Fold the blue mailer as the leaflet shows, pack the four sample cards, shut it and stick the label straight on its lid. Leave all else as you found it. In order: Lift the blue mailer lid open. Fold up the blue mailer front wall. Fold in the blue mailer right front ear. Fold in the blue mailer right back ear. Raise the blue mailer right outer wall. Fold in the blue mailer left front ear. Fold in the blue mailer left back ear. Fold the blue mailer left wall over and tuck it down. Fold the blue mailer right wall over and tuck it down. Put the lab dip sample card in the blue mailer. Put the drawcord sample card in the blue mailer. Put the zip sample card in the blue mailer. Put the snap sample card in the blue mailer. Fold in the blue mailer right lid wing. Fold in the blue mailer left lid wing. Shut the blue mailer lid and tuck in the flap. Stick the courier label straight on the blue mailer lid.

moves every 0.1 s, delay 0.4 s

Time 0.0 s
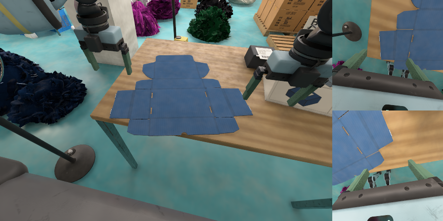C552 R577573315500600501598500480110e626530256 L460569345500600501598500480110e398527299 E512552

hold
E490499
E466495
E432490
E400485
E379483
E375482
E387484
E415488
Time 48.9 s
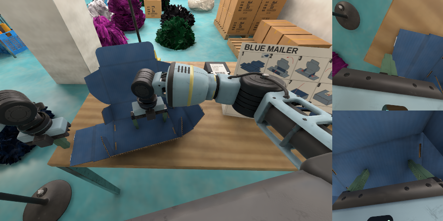C550 R488622332500600501596500530109e563563314 L411619304501600501595499530000e371563237 E487550

L503504503
L505504503
L507503504
L508502505499501500500
L506496504498501505500
L504490504497500510500
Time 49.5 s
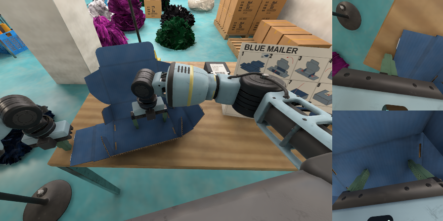C550 R487622332500600501596500530109e563563315 L411622304499600500595500530000e372564238 E487550

L506485504495500513500
L508483505495500514500e514490527
L512481506496501512500e515486527
L514481507497501510500e515486525
L515483508498500507500
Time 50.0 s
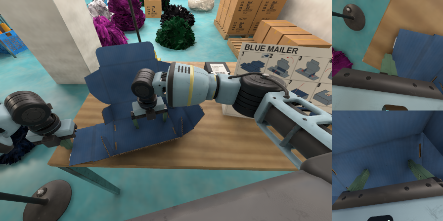C550 R488622332500600501596500530109e563563315 L413620305491600497595510530000e374564243 E487550

L514487507
L503499504502500495500
L490512500504500488500
L483523497505500483500
L483528497506500481500
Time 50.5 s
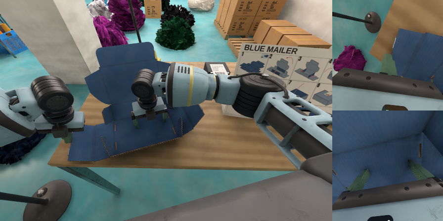C550 R488622332500600501596500530109e563563315 L417610306468594490590534528000e382558256 E487550

L489528499505500483500
L496523501504500486500
L503512503505499484500
L508500505506499480500
L508492505507500476500
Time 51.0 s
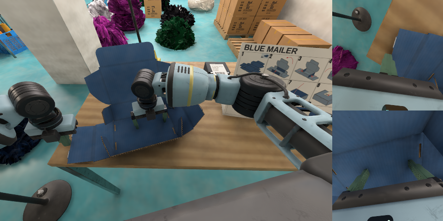C550 R487622332500600501596500530109e563563315 L413616305488599496595512529000e374561244 E487550

L509487505508500473500
L512481505508500473500e492498477
L515475506508500474500e494497482
L521472509506500481500e498498494
L526470511503500489500
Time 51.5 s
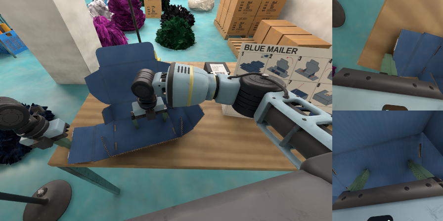C550 R488622332500600501596500530109e563563315 L415620305523597507593476529000e369564232 E487550

L534469514500500498500
L540472515498500505500
L546478517497500508500
L548485518497500510500
L546494518497500509500e524493547
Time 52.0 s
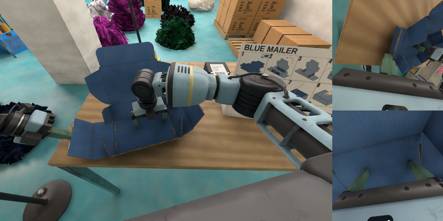C550 R488622332500600501596500530109e563563315 L425605308558579518576439523000e367563226 E487550

L542501517498499508500e525492542
L534506514498499505500
L526508511499500503500
L514507507
hold
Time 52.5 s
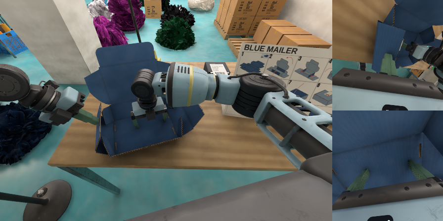C550 R487622332500600501596500530109e562563315 L449594316547587514583451525000e376560248 E487550

hold
hold
R501505498499494500500 L495504501500500502500
R502488497499488500500 L492505500500499504516
R505466497499479500500 L490505498501499505500
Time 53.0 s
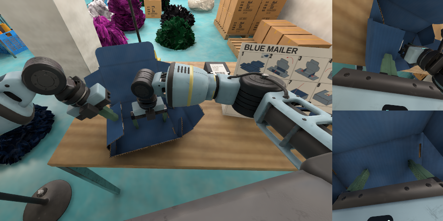C550 R487622332500600501596500530109e563563315 L461595319542590513586456527000e384560258 E487550

R508450498500473500500 L491504496503499504527
R512458500500469500500 L491504496504498503500
R515470502499467500500e514481502 L492505497503498502520
R517478504499467500500e516484501 L491507497503499501500
R518481505500467500500 L492506498503499499520
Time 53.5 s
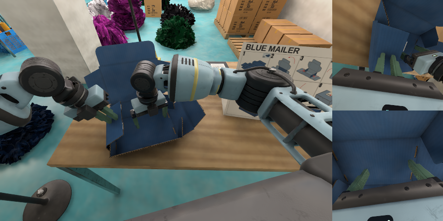C550 R489612330500600500586500551109e565560314 L458596318537592515588460527023e383559256 E487550

R521487505500466500500 L495506499503499498500
R523492507500466500500 L499504500503499497500
R526498509501466500500
R528502510501467500500
R528504510501469500500e525498496
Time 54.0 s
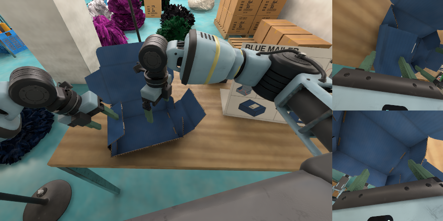C550 R498597331500600500540500591109e572550316 L454599317536590522587458527068e379560251 E487550

R525504509501472500500
R515503506501483500500
hold
hold
hold
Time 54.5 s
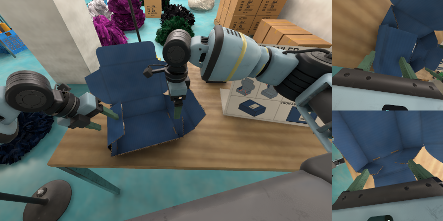C550 R513597336499600502480498598109e586549314 L454599317539589525586455526068e378561249 E487550

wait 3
R500500499
R500499498
hold
hold
R500508502
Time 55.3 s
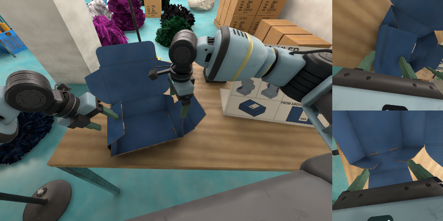C550 R515597337499600503471497596109e589549313 L454599317539589525586456526068e378561249 E487550

R500515503
R500515502501500500500
R500511499501500501500
R500511498
R500512497499500500482
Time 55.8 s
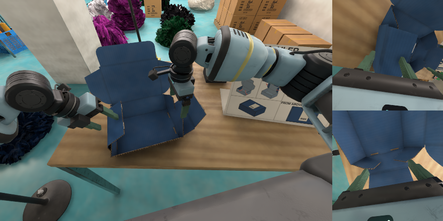C550 R515598337499600503471497596109e589550313 L454599317539589525586456526068e378561249 E487550

R498513496
R495513495499499499468
R493514495
R492513495498500500479
R492514495496500499500
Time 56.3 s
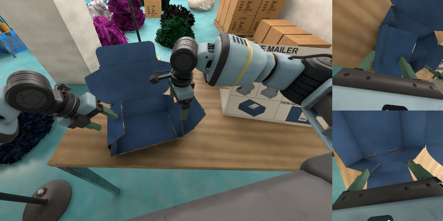C550 R515601337498600507471493596103e590551313 L454599317538589525586456527068e378561249 E487550

R493514496496500499487 L501502501500500500500
R496516497495500499500 L502504502503499495500
R499515498495500498492 L504505503506499491500
R500517499496499498500 L504506503506499489500
R500515500 L503506502505499490500
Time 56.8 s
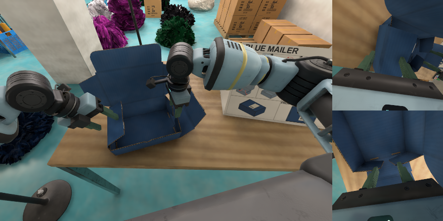C550 R512603335498600506471494596052e588553314 L454599317538589525586456527068e378561249 E487550

R501515500 L502507502503499494500
L502507502501500498487
L499507502500500501500
L497508501499500502500
L497506501499500502500
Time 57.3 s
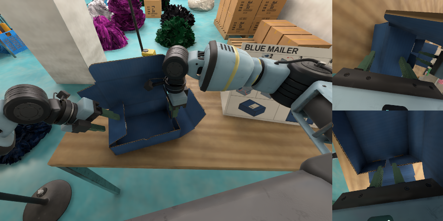C550 R511606334499600501470499596026e586554314 L456601318551580533577441524068e375566243 E487550

hold
hold
L499502501499500501485
hold
hold
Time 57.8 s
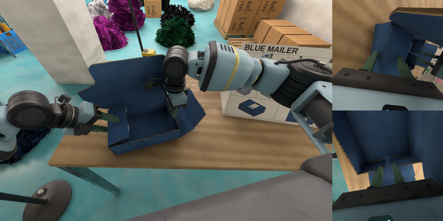C550 R511606334499600501470499595026e586554314 L455603318551579534577440523055e375567242 E487550

hold
hold
hold
R502509501 L501503502501497510500
R502505501 L502505503503495520500
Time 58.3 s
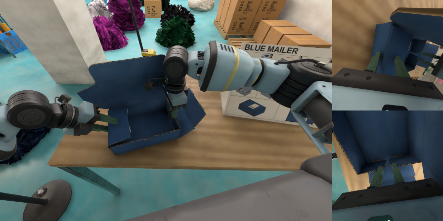C550 R511606334499600501470499595026e586554314 L455604318551580533577441524041e375567243 E487550

R502505501 L502506504503495524500e515489528
L501506504503495525500e518489530
L501508504504496525500e521492530
L501511504504497524500
L499515505505498522500
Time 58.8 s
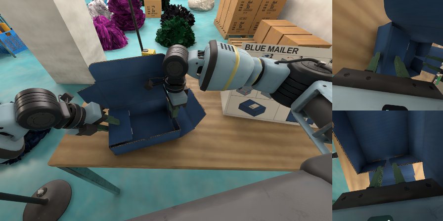C550 R511605334500600500470499595028e586554314 L456605318534586538586455526040e377565246 E487550

L498519506505499519500
L498522507505499513497
L497521508504500507500
L495517506
L493511504500500501490
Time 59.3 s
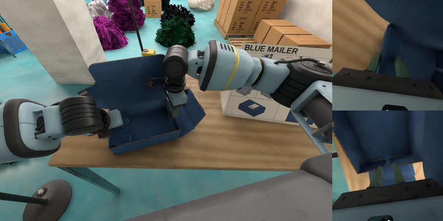C550 R511606334500600500470500595028e585554314 L456610320493588547595492529041e388562261 E487550

L492505501
L493501500500500500489
L492500499
L492500499500499501490
L494500499499499501490
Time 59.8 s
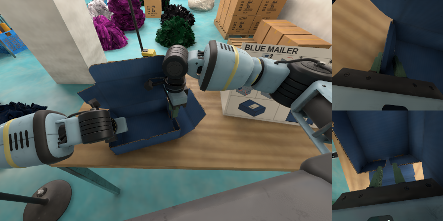C550 R511606334500600500470500595028e586554314 L454617322485585551596500529029e392566263 E487550

L497499500499499501491e500495502
L498500501499499501493
L500500501500500501494
L500500501500500501495
L500500501500499501495
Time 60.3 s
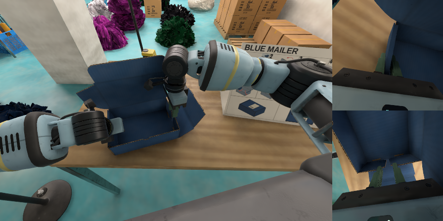C550 R511606334500600500470499595029e586554314 L451617321486585551596499529013e389566261 E487550

hold
hold
L501506501500499500505
L501513501
L500519501
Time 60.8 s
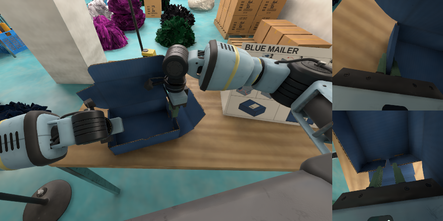C550 R511605334500600501470499595029e586554314 L451616321485585551596500529009e389565261 E487550

L500522500
L500521500
hold
L500518501501500501500
hold
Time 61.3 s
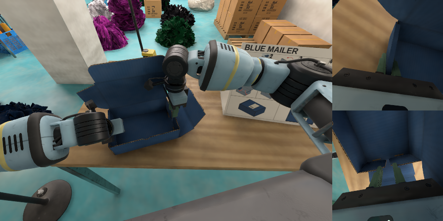C550 R511606335500600501470499596029e586554314 L451618322485585551596500529010e389566262 E487550

hold
R500492496508502504500
R499477492518503509540e524487495
R492464494524505513539e520482496
R482458500524508515500
R471461512519509517500
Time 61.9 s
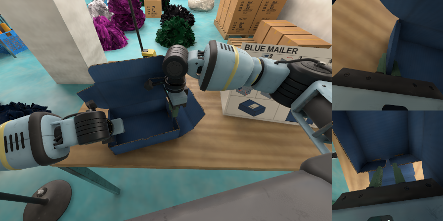C550 R511606335500600501470499596029e585554314 L451619322485586549596500529010e389566262 E487550

R465466525513508516500
R471482536503505508500
R480494544495501501500 L500515501501499501516
R487500542493499499500 L501506499497499500500e501498501
R493500531493500499500 L503495497493499498528e501492503
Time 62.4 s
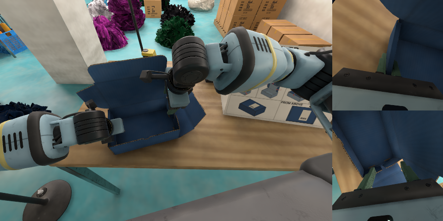C550 R504587333479589540487457590069e592547313 L451618321486586549596500529010e389566262 E487550

R507497507492506500500 L508492495491500498500e504493506
R523495483489513502500 L513495491489500497530e509497509
R536492469486519504500 L516499490488500496500e510499509
R543493464482524505470 L517502491488500496529
R547498471481526506500e543503487 L516503491488500497500
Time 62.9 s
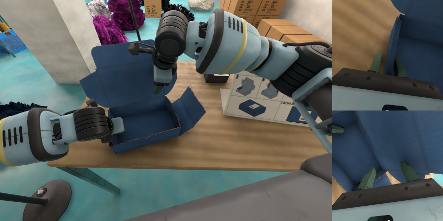C550 R494582352476590536493462592069e581546315 L452618320487589543596500529039e390565262 E487550

R548504483482527506500e543505484 L515504491489500497527
R549510496482528507500e542510481 L515505492492500497500
R549515507483528507500e540512479 L513506494495500498500
R548520513484528507500e537512478 L508509496
R545520514484528508500e532511478 L502511498499500500500
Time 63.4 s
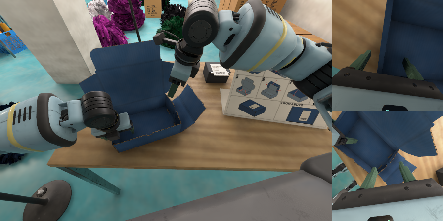C550 R512579339478596518530489595053e597546311 L460618315493597522596500529090e395564267 E487550

R534523510483525511500 L500509499
R521528506482522515500 L500509500
R509533504481520517500
R500534502482517519500
R485533498486511520500 L499508499
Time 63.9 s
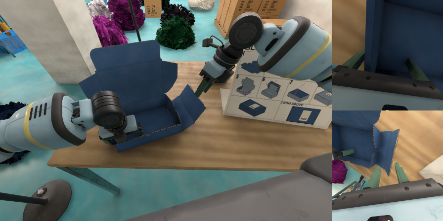C550 R538587342469595502573523564039e618552299 L465621312496599514596499529110e399566269 E487550

R471528495491506518500
R466511493497503510500
R468492493501502502500e493498507
R470483493504502498500
R470484492504502497500
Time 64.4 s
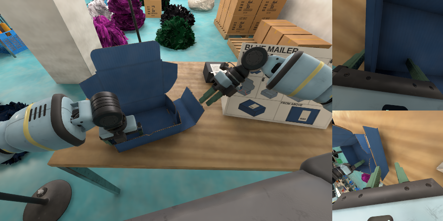C550 R542603343438577488574563525039e625563292 L465622313498599514596498529109e398567269 E487550

R469488491504502497500
R469492492504502497500
R471499492503502497500
R475505493503502497500
R480510494503501497500
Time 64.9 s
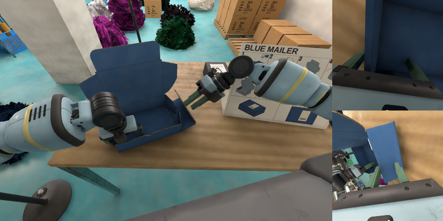C550 R525601339432573491570568522039e621565295 L465622313499599514596497529109e398567268 E487550

R483512495502501497500
R487513497501501497500e489500507
R489513498500500497500
R491513498
hold
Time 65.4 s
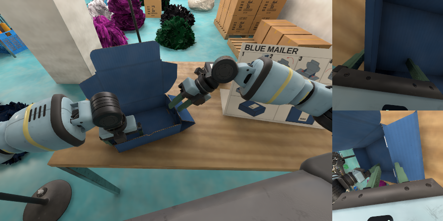C550 R511600335437577498575562523039e614565300 L465622313499599514596497529110e398567268 E487550

hold
hold
R497503500500499496500
R500492501500498491500
R503481502500498489500
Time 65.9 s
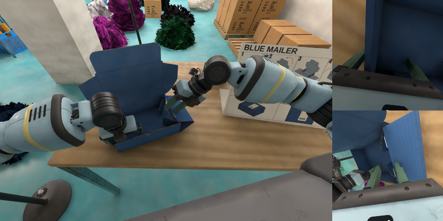C550 R508601334441580500578558524039e611563303 L465622313498599515596497529109e398567269 E487550

R507475503500498489500
R513474505500498490500
R520476507500498492500
R529479510499499495500
R536482512498499498500
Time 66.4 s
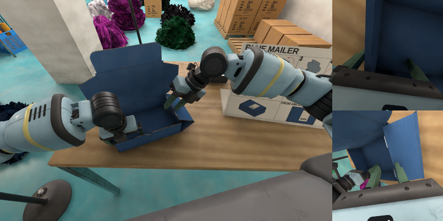C550 R509597334450587499584548525039e607559306 L466622313499599514596497529110e398567268 E487550

R533486511498499499500e519491490
R525490509
R513495505
R504499502499500500500
hold
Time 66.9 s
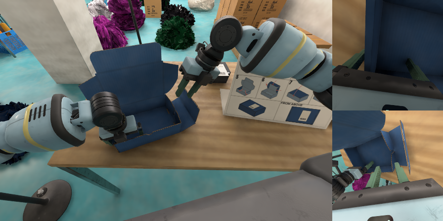C550 R521584338462592497589538527039e610551305 L466622313499599514596497529110e398567268 E487550

hold
hold
R509507509504491498500
R518515518508483498500
R523526522507484500500
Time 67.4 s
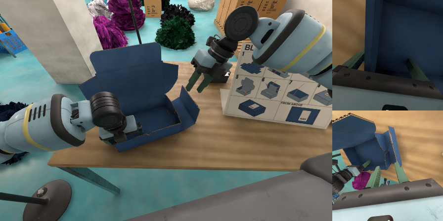C550 R528581340462592496589538527039e613549303 L466622313499599514596497529109e398567268 E487550

R522535521502490502500
R514541514494504506500
R503540506488514510500e507518493
R490532499488512513500
R478521495493506513500
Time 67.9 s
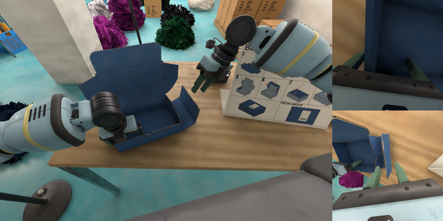C550 R536589347464593496582534547039e615552302 L466622313499599514596497529110e398567268 E487550

R473505492498502509500
R472492490500501505500
R471488490501502504500
R470491490501502504500
R470496489501502503500
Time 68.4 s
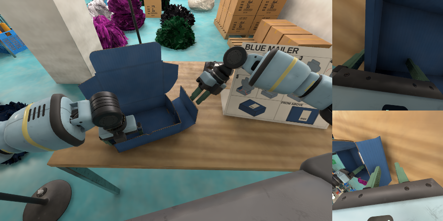C550 R532605348445583488578556529039e616561299 L466621313499599514596497529109e398567268 E487550

R470500489502502503500
R474504491503502502500
R479509493502502500500e491501505
R484513494501501498500
R489515496
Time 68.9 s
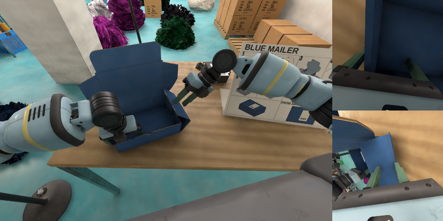C550 R516601342439579492575560527039e613563302 L466621313499599514596497529109e398567268 E487550

R495516498500499498500
hold
R499516500499500499500
hold
R498515500499500498500
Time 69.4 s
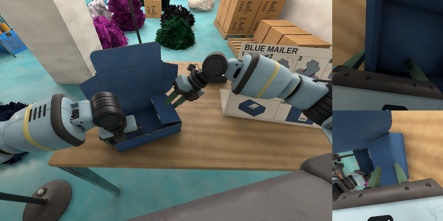C550 R507600339439579497575560528037e609563304 L465621313498599515596497529110e398567269 E487550

R498514500501499492500
R497512500504498485500
R497511500506498482500
R497510501506499482500
R498510501506500483500
R499509501507500483500
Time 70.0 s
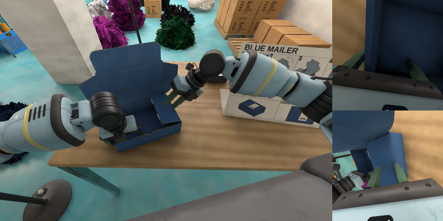C550 R507600339445584498579553530038e607562306 L465621313498599515596497529110e398567269 E487550

R499509501507500483500
R499508501506500483500e475488508
R500506502506500483500e474487507
R500504502506499483500e473487506
R501501502506500484500
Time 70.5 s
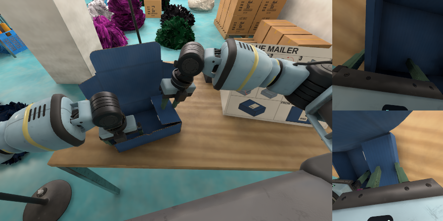C550 R506602338476597509591520536039e595555312 L466621313498599514596497529110e398567268 E487550

R502499502506500486503
R504499503
R506499503500500500515
R506500503
hold
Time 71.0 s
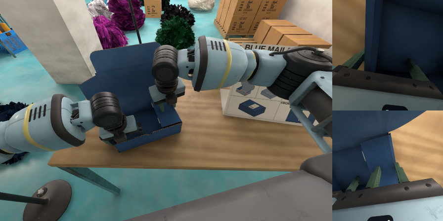C550 R506603338506598521592487536039e580548315 L466622313499599514596497529110e398567268 E487550

hold
hold
hold
hold
hold
R500502501
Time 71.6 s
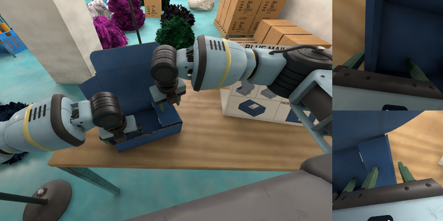C550 R508602339508597522592484536057e580547315 L466622313499599514596497529110e398567268 E487550

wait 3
R500504501499500507500
R500507502499500514500
R501508502499500518500
R500508501501500518500
R498508501505501515500
